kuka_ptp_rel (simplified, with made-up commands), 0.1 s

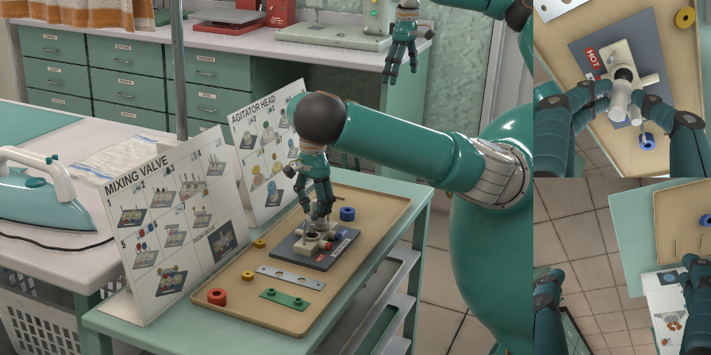R joints -38 147 70 78 127 -99 -57, 453 -273 324, 0 0 -100, 0 100 0, 126, tips 0 -75 146, 12 74 147, -12 74 147. L joints 116 73 -102 115 -72 72 44, 413 214 111, -3 -1 -100, 96 -27 -2, 20, tips 0 19 145, 12 -18 146, -12 -19 146. Torso joints 471. Base. Camera -342 1385 798, 55 -73 -40, -80 -61 0

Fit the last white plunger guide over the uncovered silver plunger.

L: PTP_REL {A1 -0.09, A2 0.06, A3 -0.06, A4 0.05, A5 -0.15, A6 -0.18, A7 0.37}
L: GRIP(5.4)
